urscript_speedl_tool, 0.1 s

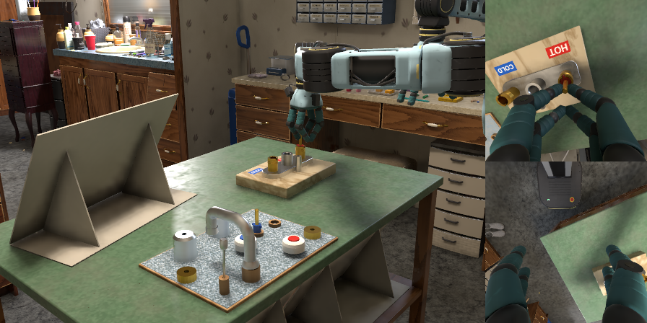R 447 271 1273, 0 100 0, -90 0 -43, 112, tips 19 -66 131, 19 66 131, -19 66 131, -19 -66 131. L 162 400 1394, -2 100 -3, 85 3 52, 3, tips 19 8 131, 19 -11 131, -19 -7 130, -19 5 130. Base. Camera 1356, -1 32 95, 100 3 0

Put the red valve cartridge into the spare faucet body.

speedl(in_tool([0.000, 0.000, 0.000, 0.00, 0.00, 0.00]), a=5) # right
rq_move(0) # right
set_thumb([0.000, 0.000, 0.000]) # right
set_index([0.000, 0.000, 0.000]) # right
set_middle([0.000, 0.000, 0.000]) # right
set_ring([0.000, 0.000, 0.000]) # right
speedl(in_tool([0.001, 0.000, 0.005, 0.00, 0.00, 0.00]), a=5) # left
rq_move(255) # left
set_thumb([0.000, 0.025, 0.007]) # left
set_index([0.000, -0.036, 0.015]) # left
set_middle([0.000, -0.032, 0.016]) # left
set_ring([0.000, 0.032, 0.017]) # left
set_base([0.000, 0.000, 0.00])
